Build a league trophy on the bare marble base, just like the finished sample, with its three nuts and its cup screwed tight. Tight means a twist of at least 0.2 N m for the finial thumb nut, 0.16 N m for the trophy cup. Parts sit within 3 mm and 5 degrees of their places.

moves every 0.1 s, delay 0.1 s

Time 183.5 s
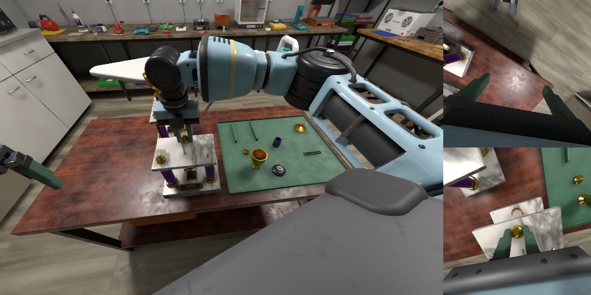C549 R471584333500600499599500486025e547532327 L403568278500600500410500456110e370531211 E474549

R500500501501555500500
R501500501501555500500e501497500
R501500501500556500500
R501500501500556500500e502494499
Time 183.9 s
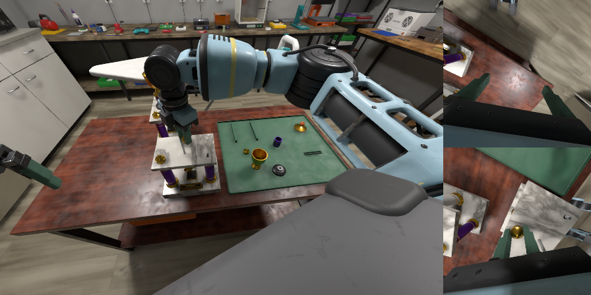C550 R471584333500600499556499417025e547531327 L403567278500600500410500456110e370531211 E474549

R501500501500555500500
R501500501500555500500
R501500500500555500500e501497500
R501500500500556500500
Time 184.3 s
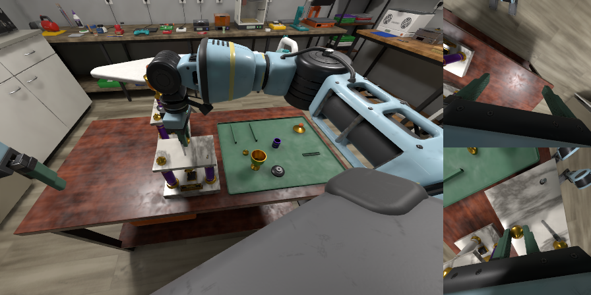C549 R471586333500600499476499403025e547531327 L403570278500600500410500456110e370532212 E474549

R501500500500555500500
R501500500500555500500e499496500
R501500500500555500500
R501500500500555500500
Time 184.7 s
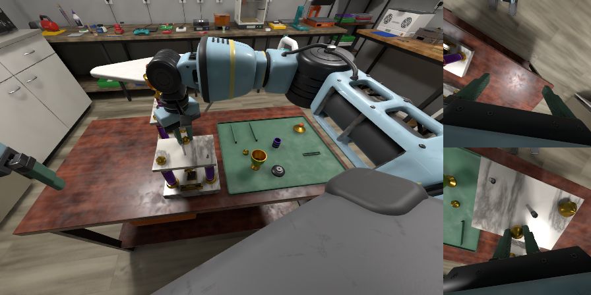C550 R471585333500600499412500453025e547529327 L403568278500600500410500456110e370531211 E474549

R501500500500555500500e499497500
R500500500500556500500
R500500500500555500500e501494499
R500500500500555500500
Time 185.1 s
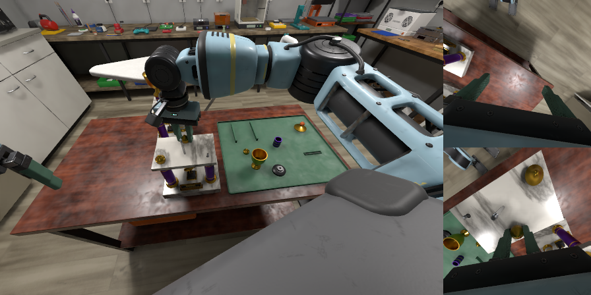C550 R471584333500600500406500534025e547527326 L403567278500600500410500456110e370530211 E474549

R500500500500555500500
R500500500500555500500e500496500
R500500500500552500500
R500500501500532500500
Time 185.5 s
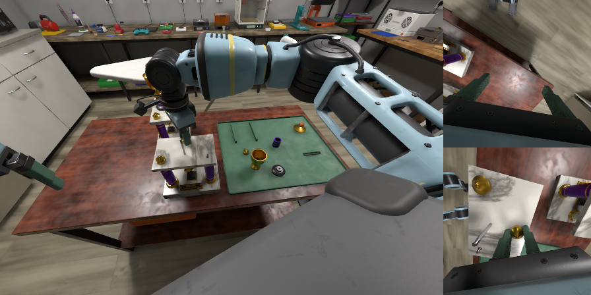C550 R471585333500600499461501592025e547526326 L403568278500600500410500456110e370531211 E474549

R500500501500512500500
hold
hold
R500500501500477500514
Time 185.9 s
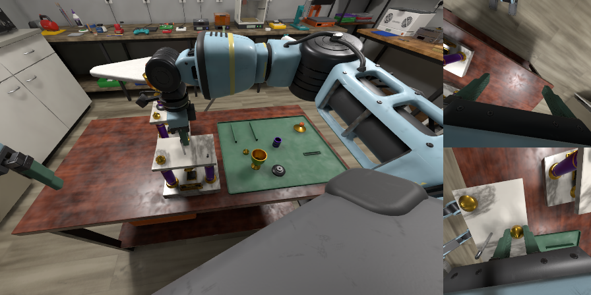C550 R471585333500600499480501598025e547526326 L403568278500600500410500456110e370531211 E474549

R500500501500453500509e501501501
R500500500500445500500
R500500500500444500500
R500500500500443500500e500502501
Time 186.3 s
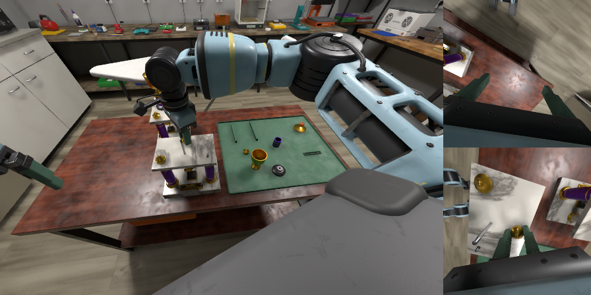C550 R471585333500600500425500566026e547527326 L403568278500600500410500456110e370531211 E474549

R500500500500444500500
R500500500500445500500
R500499500500445500500e501502500
R500501500500445500500
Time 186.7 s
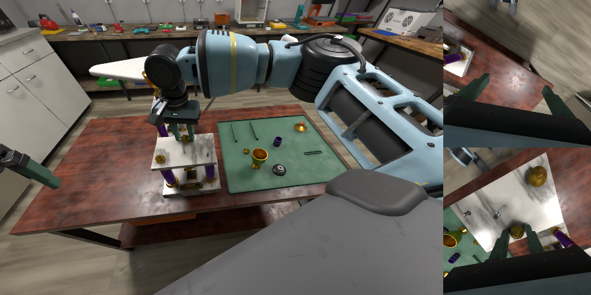C550 R471584333500600499401500487034e548528326 L403567278500600500410500456110e370530211 E474549

R500500500500445500500
R501502500500445499500
R500499500501445500500e501499500
R500500500500445500500
